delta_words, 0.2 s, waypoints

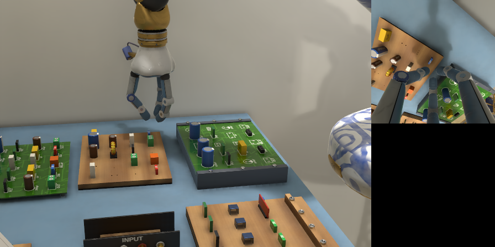R -64 385 1000, 1 100 -1, 98 -1 19, 17, tips 0 -17 147, 15 8 147, -14 8 147. Base. Camera 455, 0 38 93, 100 -1 0

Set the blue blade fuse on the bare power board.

R left 10 down 11 away 5 cw 2 tipleft 1 open 1t500501500i499500500m500500500 B500500500
